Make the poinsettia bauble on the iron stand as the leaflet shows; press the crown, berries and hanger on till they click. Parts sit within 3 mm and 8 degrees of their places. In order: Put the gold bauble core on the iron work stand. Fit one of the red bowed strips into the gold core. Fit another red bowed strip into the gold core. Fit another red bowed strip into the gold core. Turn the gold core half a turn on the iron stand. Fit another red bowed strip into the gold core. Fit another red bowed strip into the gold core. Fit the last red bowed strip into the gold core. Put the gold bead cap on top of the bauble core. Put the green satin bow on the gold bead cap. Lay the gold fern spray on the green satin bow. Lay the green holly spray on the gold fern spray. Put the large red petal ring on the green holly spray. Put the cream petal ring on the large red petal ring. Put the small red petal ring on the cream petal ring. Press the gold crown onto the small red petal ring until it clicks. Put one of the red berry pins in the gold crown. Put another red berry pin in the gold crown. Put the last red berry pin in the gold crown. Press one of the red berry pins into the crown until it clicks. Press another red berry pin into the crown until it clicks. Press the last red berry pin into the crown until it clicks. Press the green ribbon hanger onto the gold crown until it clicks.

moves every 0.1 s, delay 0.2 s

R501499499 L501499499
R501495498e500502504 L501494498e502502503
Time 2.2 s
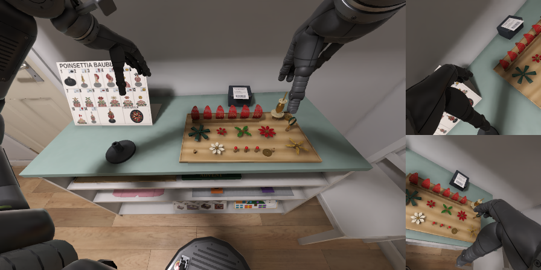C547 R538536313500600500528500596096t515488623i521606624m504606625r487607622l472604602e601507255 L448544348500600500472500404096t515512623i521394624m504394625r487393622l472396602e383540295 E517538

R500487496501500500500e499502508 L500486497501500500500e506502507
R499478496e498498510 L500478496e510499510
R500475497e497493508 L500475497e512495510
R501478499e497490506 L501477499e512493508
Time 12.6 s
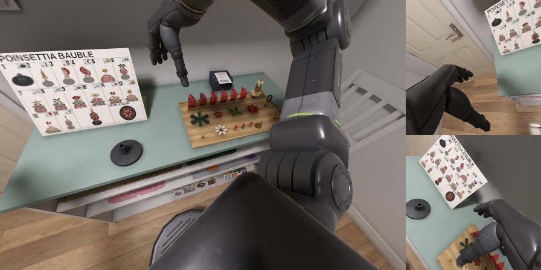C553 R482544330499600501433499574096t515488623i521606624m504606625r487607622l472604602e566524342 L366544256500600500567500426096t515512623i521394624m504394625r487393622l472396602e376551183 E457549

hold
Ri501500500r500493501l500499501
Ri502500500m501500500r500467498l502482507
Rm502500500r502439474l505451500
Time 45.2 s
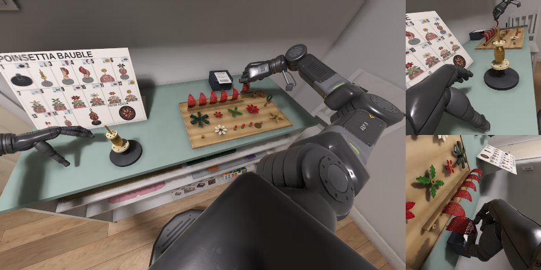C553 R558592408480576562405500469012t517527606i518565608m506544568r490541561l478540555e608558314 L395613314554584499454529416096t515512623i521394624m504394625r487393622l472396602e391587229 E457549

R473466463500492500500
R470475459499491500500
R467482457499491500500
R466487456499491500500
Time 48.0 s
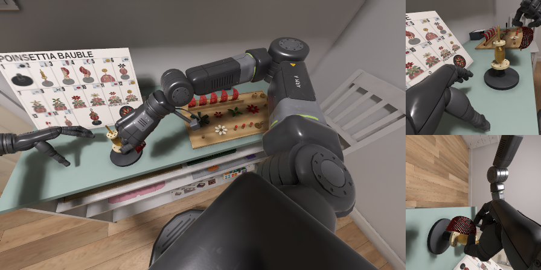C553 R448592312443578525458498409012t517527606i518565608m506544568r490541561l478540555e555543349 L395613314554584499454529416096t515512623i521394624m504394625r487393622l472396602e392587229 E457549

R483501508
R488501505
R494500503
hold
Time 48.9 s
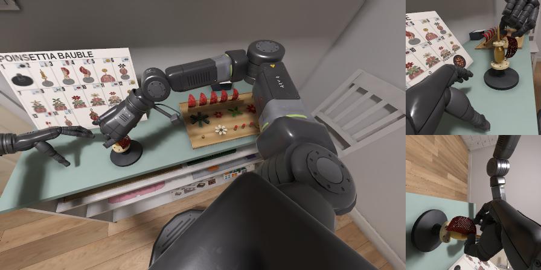C553 R435594317442578523461497408012t517527606i518565608m506544568r490541561l478540555e544546351 L395613314554584499454529416096t515512623i521394624m504394625r487393622l472396602e392587229 E457549

R501499499
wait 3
R501499499501500501500
R501499499502499502500
R501499499503499503500
R500498499502500503500
R501498499501500502500
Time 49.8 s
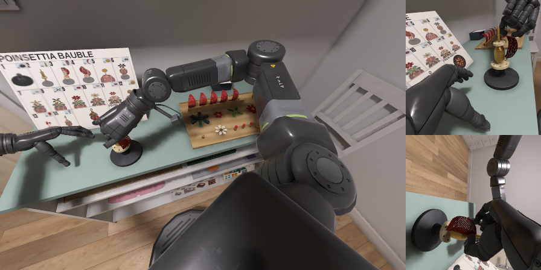C553 R436594317440577524461498408012t517527606i518565608m506544568r490541561l478540555e545546351 L395613314554584499454529416096t515512623i521394624m504394625r487393622l472396602e392587229 E457549

R501499499
hold
hold
R500500499501500501500
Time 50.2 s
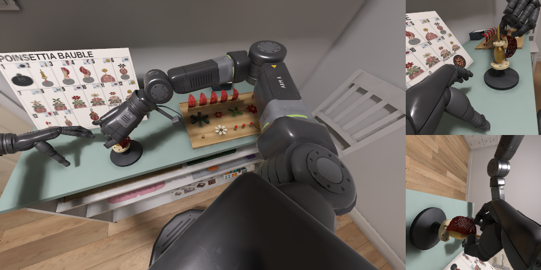C553 R435594317438575525461499408012t517527606i518565608m506544568r490541561l478540555e546546351 L395613314554584499454529416096t515512623i521394624m504394625r487393622l472396602e392587229 E457549

hold
R501500499500500501500
R501501499
R501503499e500497500
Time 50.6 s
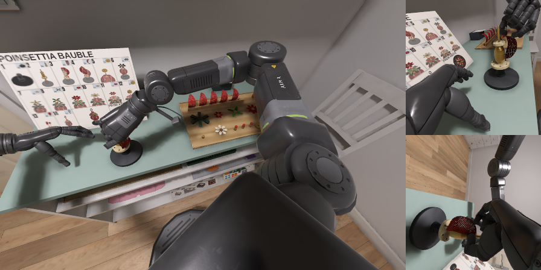C553 R435594317437574525461499408012t517527606i518565608m506544568r490541561l478540555e546546351 L395613314554584499454529416096t515512623i521394624m504394625r487393622l472396602e392587229 E457549

R500504499e498498500
R500504499
R500505499
hold
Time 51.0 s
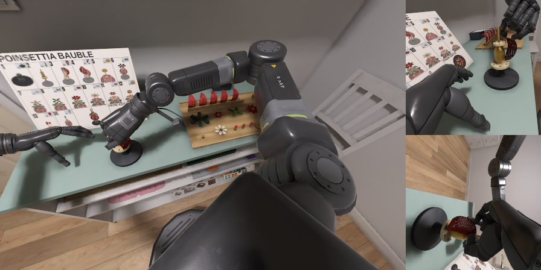C553 R435596317437574525461499408012t517527606i518565608m506544568r490541561l478540555e546546351 L395613314554584499454529416096t515512623i521394624m504394625r487393622l472396602e392587229 E457549

hold
hold
Rt500501500
Ri500499500
Rt500499500i500501500
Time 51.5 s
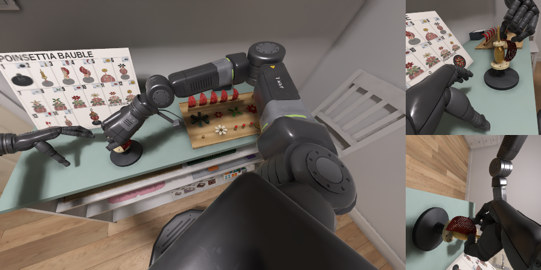C553 R435597317437574525461499408012t517527606i518565608m506544568r490541561l478540555e545546351 L395613314554584499454529416096t515512623i521394624m504394625r487393622l472396602e392587229 E457549

Rt500498500i500502500
Rt500497501i500502500
Rt499496500i499505500m500500501r500500501l500500501
Rt500498500i499505500m500500503r500500502l500499502
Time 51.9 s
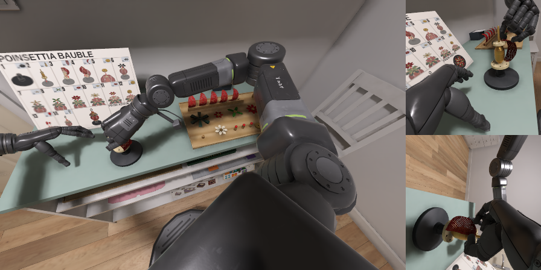C553 R435597317437574525461499408013t517527607i517565608m506544568r490541561l478540555e545546351 L395613314554584499454529416096t515512623i521394624m504394625r487393622l472396602e392587229 E457549

Rt500499499m500500504r500499503l501499503
R501499498m500500504r500499503l501499503
R504496498m500500503r500500502
R507493498r500500502
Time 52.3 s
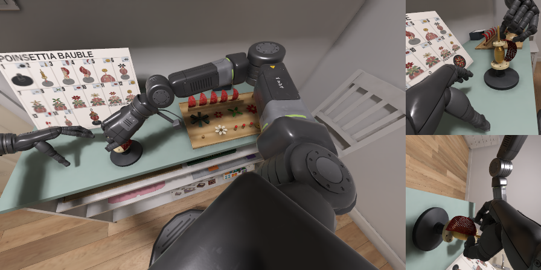C553 R435597317437574525461499408019t516523607i517571608m506544571r490541563l478540557e545546351 L395613314554584499454529416096t515512623i521394624m504394625r487393622l472396602e392587229 E457549

R509488497l500500501
R510485495
R512479496500501500500
R514477500500502500500
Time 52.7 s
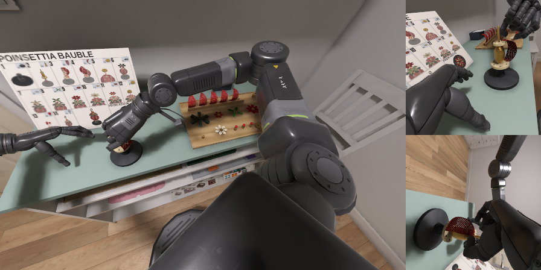C553 R438595316437574525461499408019t517523606i517571608m506544574r490540566l479539559e548546351 L395613314554584499454529416096t515512623i521394624m504394625r487393622l472396602e392587229 E457549

R523482511500506500500
R534493523500509499500e542500491
R541499530500511500500e549503486
R543502533500511500500
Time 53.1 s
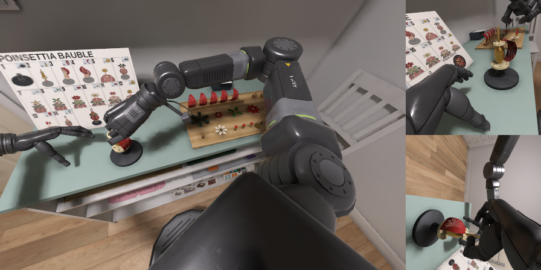C553 R444587318438574528458499409019t517523606i517571608m506544574r490540566l479539560e556543349 L395613314554584499454529416096t515512623i521394624m504394625r487393622l472396602e392587229 E457549

R544503533500511499500
R544504533500510499500
R543503533500510499500
R543503534501509499500
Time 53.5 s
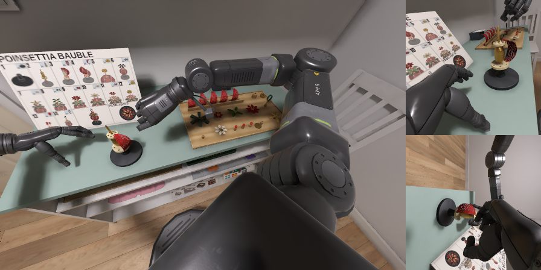C553 R459587330442574536446498416019t517523606i517571608m506544574r490540566l479539560e577546342 L395613314554584499454529416096t515512623i521394624m504394625r487393622l472396602e392587229 E457549

R543504533501509499500
R542504533500509499500
R543505533500509499500
R543505534500509499500
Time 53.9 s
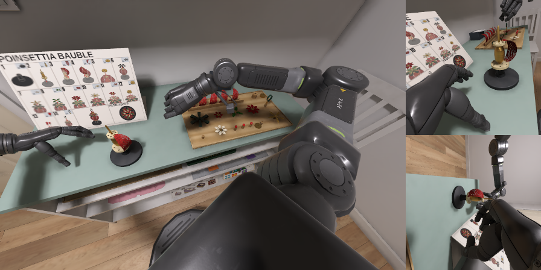C553 R480589346449574544434499425019t517523606i517571608m506544574r490540566l479539560e594551331 L395613314554584499454529416096t515512623i521394624m504394625r487393622l472396602e392587229 E457549

R543505533500509499500e520508477
R542505533500510499500e517509478 Le499498499
R542505533500510500500e514509480
R542504533500509500500
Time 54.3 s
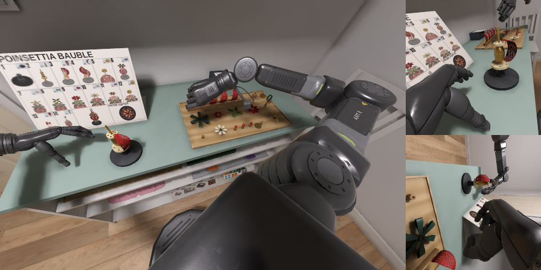C553 R496592359455574549426499433019t517523606i517571608m506544574r490540566l479539560e604554320 L395613315554584499454529416096t515512623i521394624m504394625r487393622l472396602e391587229 E457549

R543507532500509499500
R543506533500510499500
R543506533500510499500
R543507533500510499500
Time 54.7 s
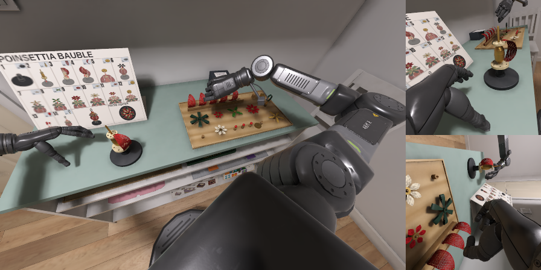C553 R516595375463575555417499445019t517523606i517571608m506544574r490540566l479539560e609557312 L395613314553585499453529416096t515512623i521394624m504394625r487393622l472396602e391587229 E457549

R542508533500510499500e503503496
R541508533500511499500e501503499
R537508530501511499500e501502500
R530508525501510499500e500500502
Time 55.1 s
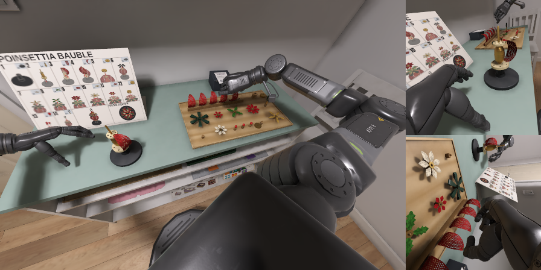C553 R532598387470575559410500456019t517523606i517571608m506544574r490540566l479539560e611558310 L395613314554584499454529416096t515512623i521394624m504394625r487393622l472396602e391587229 E457549

R517509517500507500500e498500504
R506508511500503500500e496499506
R499504505e497499505
Re499500502
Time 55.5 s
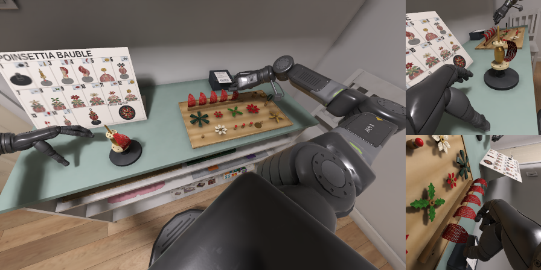C553 R547602400480575563405500470019t517523606i517571608m506544574r490540566l479539560e610558310 L395613314553584499454529416096t515512623i521394624m504394625r487393622l472396602e391587229 E457549

Le502497501
Re499500499
hold
hold
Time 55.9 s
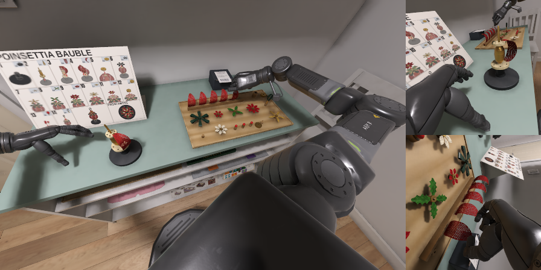C553 R547603402480575563405500470019t517523606i517571608m506544574r490540566l479539560e610557311 L395613314554584499454529416096t515512623i521394624m504394625r487393622l472396602e391587229 E458549

R500499500500498501500t500498500i500502499
R501501501499496502500
R502503504497494503500t500498500i500502500
R503504506497491504500
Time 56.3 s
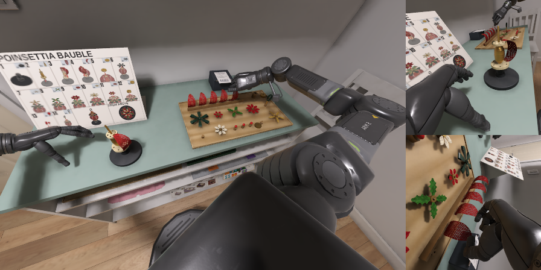C553 R547604402480575563405500469020t517523606i517572608m506544574r490540566l479539560e609558312 L395613314554584499454529416096t515512623i521394624m504394625r487393622l472396602e391587229 E457549

R502504506497492504500
R501504505498494503500
R499504504499497502500
R498504503
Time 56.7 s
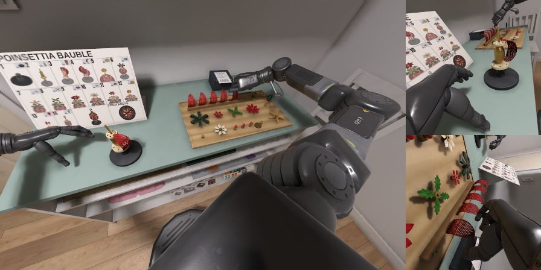C553 R548606404469576557409493460023t517521606i517574608m506544574r490540566l479539560e606557317 L395613314553584499454529416096t515512623i521394624m504394625r487393622l472396602e391587229 E457549

R498502501
hold
hold
hold
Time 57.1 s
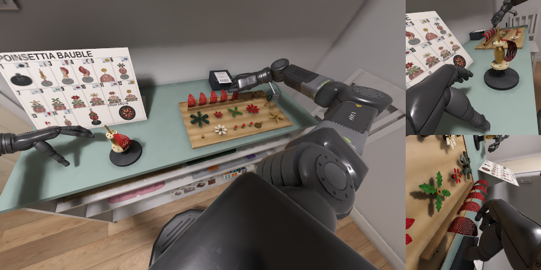C553 R547608406466576555410491457023t517521606i517574608m506544574r490540566l479539560e604556320 L395613314554584499454529416096t515512623i521394624m504394625r487393622l472396602e391587229 E457549

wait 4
Rt500505500i500495500
hold
Ri501495500
Ri501495500
Rt501501500i501495500
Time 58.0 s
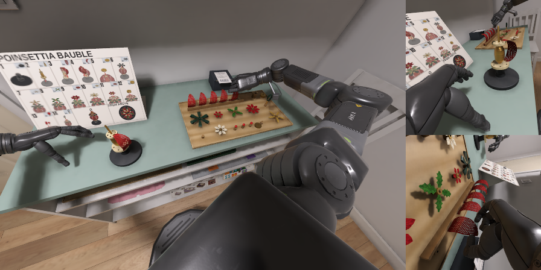C553 R547608406466576555410491457017t517525606i517569608m506544574r490540566l479539560e604556320 L395613314554584499454529416096t515512623i521394624m504394625r487393622l472396602e391587229 E457549

Rt500502500i500495500
Rt500499499i500499499
Rt500500499i500499499m500500498r500500498l500500498
R500498499t500503499i500497499m500500497r500500497
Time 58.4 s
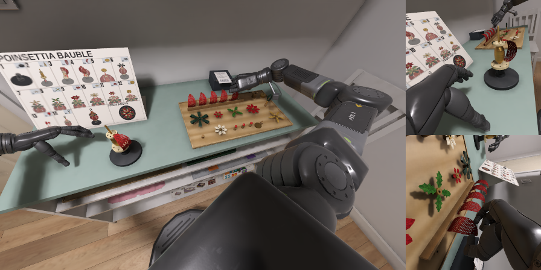C553 R547608406466576555410491457014t517525606i518565608m506544574r490540566l479539560e604556320 L395613314554584499454529416096t515512623i521394624m504394625r487393622l472396602e391587229 E457549

R500497499m500500497l501500497
R500496498m500500497r500500497
R500496498t500501500m500500497r500501498l501501498
R500496499r500501498
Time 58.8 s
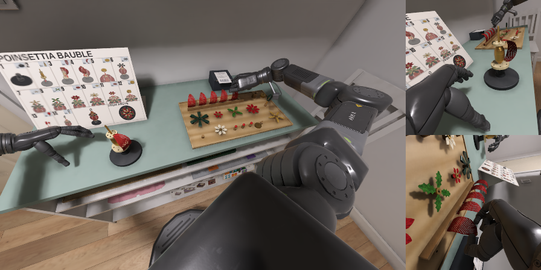C553 R547607406466576555410491457012t517527606i518564608m506544571r490540563l479539557e604556320 L395613314554584499454529416096t515512623i521394624m504394625r487393622l472396602e391587229 E457549

R500496499l500501499
hold
hold
hold
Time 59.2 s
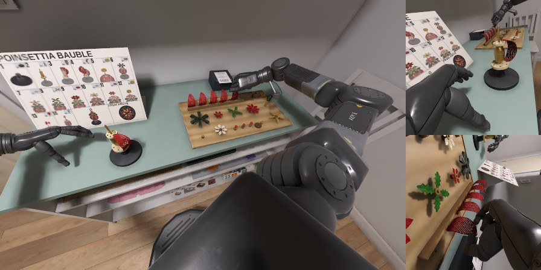C553 R547607406466576555410491457012t517527606i518564608m506544568r490541561l479540555e604556320 L395613314554584499454529416096t515512623i521394624m504394625r487393622l472396602e391587229 E457549

R500496499
R501493499
R501490498
R500487498
R500477498
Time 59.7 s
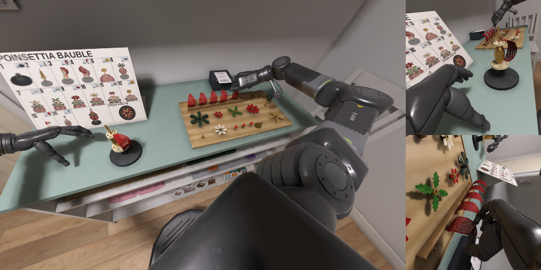C553 R547605406466576555410491457012t517527606i518564608m506544568r490541561l479540555e604556320 L395613314554584499454529416096t515512623i521394624m504394625r487393622l472396602e391587229 E457549

R499467498
R496456496
R491452491500501499500
R481455482500502499500
